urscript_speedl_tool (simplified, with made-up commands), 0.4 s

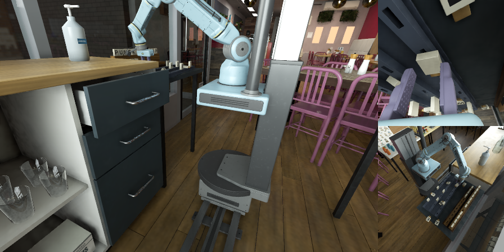R -273 124 1172, 11 98 16, -83 0 55, 37. Base. Camera 982, 1 42 91, 100 -3 0

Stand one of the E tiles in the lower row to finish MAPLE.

speedl(in_tool([0.009, 0.001, 0.038, 0.00, -0.01, 0.00]), a=5)
rq_move(125)
set_base([0.000, 0.000, 0.000])
